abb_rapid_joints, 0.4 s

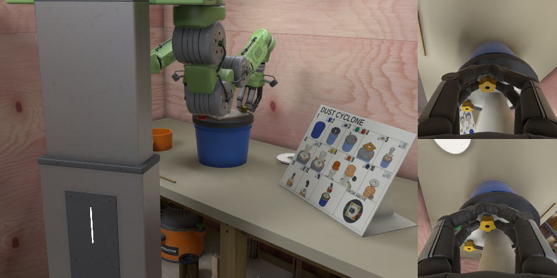R joints 8 22 75 13 64 -137 -119, 617 -224 210, 5 20 -98, -97 23 -1, 0, tips 19 -8 141, 18 2 138, -18 20 145, -18 -20 146. L joints -18 38 51 19 64 -136 -119, 616 -36 209, -5 -20 -98, 98 -22 -1, 0, tips 18 9 141, 18 -2 138, -18 -19 146, -18 21 145. Torso joints 686. Base. Camera -1178 -579 594, 93 26 -27, 27 -96 0
T_ROB_R: MoveAbsJ [8.3,21.6,74.8,13.1,64.2,-137.3,-119.2], vmax, fine, tool0;
T_ROB_R: g_MoveTo 0.0;
T_ROB_R: Set_thumb [18.8,-8.2,141.4];
T_ROB_R: Set_index [18.4,2.0,138.3];
T_ROB_R: Set_middle [-18.4,19.5,145.2];
T_ROB_R: Set_ring [-18.4,-20.5,145.5];
T_ROB_L: MoveAbsJ [-18.5,38.4,51.1,18.9,63.8,-136.2,-119.2], vmax, fine, tool0;
T_ROB_L: g_MoveTo 0.0;
T_ROB_L: Set_thumb [18.5,8.5,141.0];
T_ROB_L: Set_index [18.4,-1.8,138.2];
T_ROB_L: Set_middle [-18.4,-19.4,145.6];
T_ROB_L: Set_ring [-18.4,20.6,145.5];
Set_torso [686.3];
Set_base [0.0,0.0,0.0];

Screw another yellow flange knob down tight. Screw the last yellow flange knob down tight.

T_ROB_R: MoveAbsJ [8.0,15.5,81.4,13.4,60.7,-133.2,-106.3], vmax, fine, tool0;
T_ROB_R: g_MoveTo 38.5;
T_ROB_R: Set_thumb [18.8,-29.8,146.6];
T_ROB_R: Set_index [18.4,29.6,146.5];
T_ROB_R: Set_middle [-18.4,28.5,146.5];
T_ROB_R: Set_ring [-18.4,-28.5,146.6];
T_ROB_L: MoveAbsJ [-18.4,44.7,43.9,18.2,65.1,-138.0,-133.0], vmax, fine, tool0;
T_ROB_L: g_MoveTo 38.9;
T_ROB_L: Set_thumb [18.5,30.0,146.6];
T_ROB_L: Set_index [18.4,-29.4,146.7];
T_ROB_L: Set_middle [-18.4,-28.6,146.7];
T_ROB_L: Set_ring [-18.4,28.4,146.6];
Set_base [-0.1,-0.1,0.0];
